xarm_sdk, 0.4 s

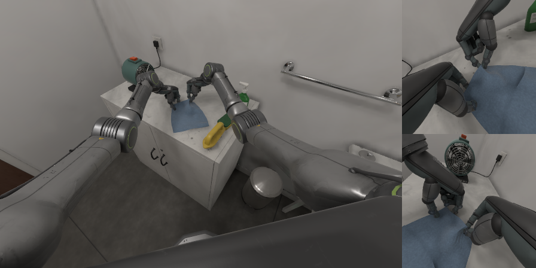R 866 -100 44, -9 22 -97, 93 37 0, 0, tips 19 51 146, 20 63 147, 8 53 74, -12 51 67, -26 50 61. L 859 -9 20, -11 -13 -99, -83 55 2, 15, tips 18 -33 148, 18 -80 149, 7 -52 88, -12 -48 79, -26 -46 71. Camera 135 -16 611, 63 -12 -77, -20 -98 0
right.set_servo_cartesian([865.9, -99.8, 44.0, -179.8, -14.0, 111.7])
right.set_gripper_position(0)
right.move_thumb(18.7, 51.0, 145.7)
right.move_index(20.2, 63.0, 147.3)
right.move_middle(8.0, 53.4, 74.4)
right.move_ring(-12.3, 51.0, 66.9)
right.move_little(-26.1, 49.7, 60.7)
left.set_servo_cartesian([859.0, -9.0, 19.6, 179.1, -9.8, -123.2])
left.set_gripper_position(113)
left.move_thumb(17.9, -33.0, 147.9)
left.move_index(17.8, -80.2, 149.2)
left.move_middle(7.2, -51.9, 88.0)
left.move_ring(-11.6, -48.1, 78.8)
left.move_little(-25.6, -46.2, 70.9)

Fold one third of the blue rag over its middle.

right.set_servo_cartesian([866.0, -99.9, 43.9, -179.8, -14.0, 111.7])
right.move_thumb(22.9, 83.5, 128.6)
right.move_index(26.2, 30.9, 129.1)
right.move_middle(7.9, 52.7, 75.1)
right.move_ring(-12.5, 51.4, 66.7)
right.move_little(-25.3, 48.9, 61.3)
left.set_servo_cartesian([858.8, -8.5, 19.6, 179.1, -9.8, -123.2])
left.set_gripper_position(51)
left.move_thumb(18.0, -38.6, 147.9)
left.move_index(18.6, -72.5, 149.3)
left.move_middle(6.8, -52.1, 88.0)
left.move_ring(-11.6, -48.2, 78.9)
left.move_little(-25.3, -46.7, 70.9)
